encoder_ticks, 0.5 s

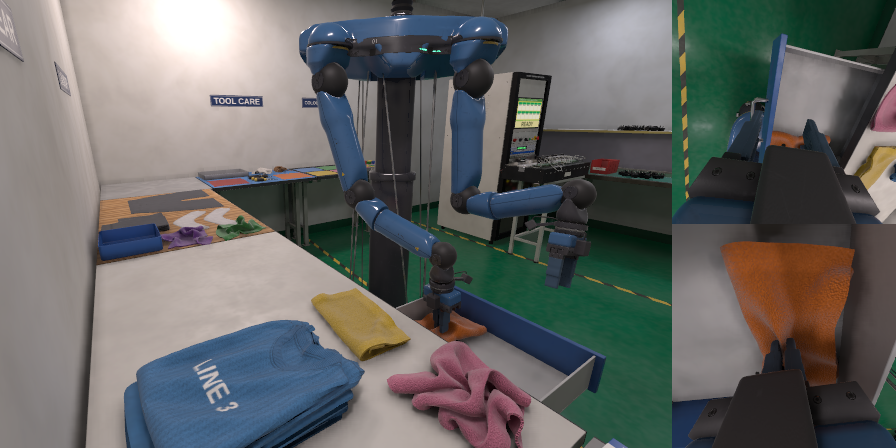R joints -53 14 59 3 -71 103, 329 135 699, -1 7 -100, -77 -63 -4, 9. L joints 40 -3 112 15 -104 4, 385 398 882, 22 -14 -97, 61 -76 25, 60. Torso joints 727. Base. Camera 1220 -73 1278, -95 -11 -29, -11 99 -1
1442,2210,2721,2081,1246,3219,9,2501,2018,3322,2216,864,2091,60,727,0,0,2048

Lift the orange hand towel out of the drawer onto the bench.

1443,2166,2880,2079,1130,3224,5,2501,2018,3323,2216,865,2091,60,727,0,0,2048
